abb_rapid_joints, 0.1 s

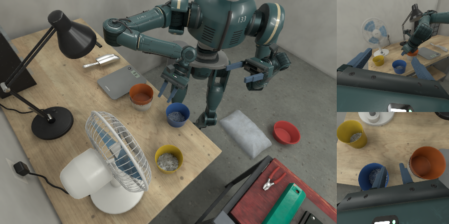R joints 94 50 -100 138 -126 105 110, 400 -234 131, 50 -37 -78, -45 -88 13, 36. L joints 15 9 -3 143 -111 76 -38, 362 40 279, 40 -92 -7, -87 -35 -36, 110. Torso joints 444. Camera 926 -249 781, -57 4 -82, -6 99 9
T_ROB_R: MoveAbsJ [93.6,50.1,-100.0,137.7,-126.0,104.9,109.6], vmax, fine, tool0;
T_ROB_R: g_MoveTo 36.0;
T_ROB_L: MoveAbsJ [14.7,9.4,-3.2,143.2,-110.7,76.3,-38.0], vmax, fine, tool0;
T_ROB_L: g_MoveTo 110.0;
Set_torso [444.5];

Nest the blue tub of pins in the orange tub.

T_ROB_R: MoveAbsJ [93.4,46.0,-100.5,137.1,-128.1,101.4,105.3], vmax, fine, tool0;
T_ROB_L: MoveAbsJ [14.4,9.4,-3.1,143.2,-110.7,76.3,-38.2], vmax, fine, tool0;
Set_torso [445.5];
